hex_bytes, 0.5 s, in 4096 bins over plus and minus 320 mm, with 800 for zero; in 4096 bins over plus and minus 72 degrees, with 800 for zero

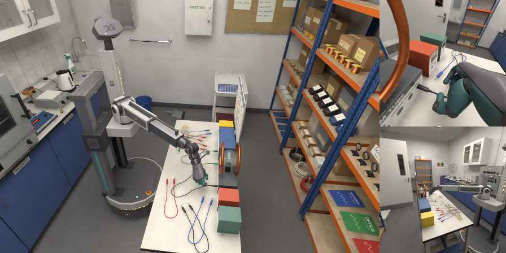R 113 1086 900, 47 88 -6, -11 0 -99, 9, tips 18 28 104, 18 68 105, 6 36 86, -9 31 78, -18 32 70. Base. Camera 1152, 0 59 81, 100 -1 0

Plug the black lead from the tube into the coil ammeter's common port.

77172D7BA9387E05A1E60800800800800800800800800800800800800800800800800800800
